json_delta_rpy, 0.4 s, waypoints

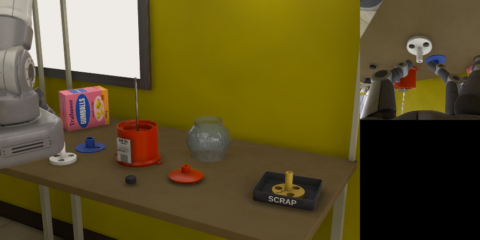R 304 359 95, 53 -14 -84, 31 95 4, 36, tips 0 -31 176, 30 125 157, 0 29 178, -30 123 159. Camera -275 -1084 591, 58 76 -29, 79 -61 -1

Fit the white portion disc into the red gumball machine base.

{"arm": {"position": {"x": 22.3, "y": -6.9, "z": -36.0}, "thumb": {"thumb_x": 0.0, "thumb_y": -0.1, "thumb_z": -0.1}, "middle": {"middle_x": 0.0, "middle_y": 0.2, "middle_z": 0.0}, "ring": {"ring_x": 0.0, "ring_y": 2.0, "ring_z": -1.7}}}
